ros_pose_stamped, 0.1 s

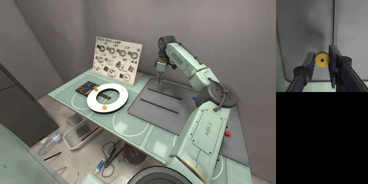R 813 182 86, -1 0 -100, -100 0 1, 22. Base. Head 28 43. Camera 229 39 522, 64 35 -68, 47 -88 0
pose: {position: {x: 0.8131, y: 0.1818, z: 0.0862}, orientation: {x: 0.707, y: -0.707, z: -0.001, w: 0.004}}
gripper: {position: 0.0223}
base: {forward: 0.0000, left: 0.0000, turn_left: 0.000}
head: {pan: 0.495, tilt: 0.750}

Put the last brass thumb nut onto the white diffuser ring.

pose: {position: {x: 0.7884, y: 0.2151, z: 0.0872}, orientation: {x: 0.829, y: -0.559, z: -0.004, w: 0.003}}
gripper: {position: 0.0125}
base: {forward: 0.0002, left: 0.0000, turn_left: -0.001}
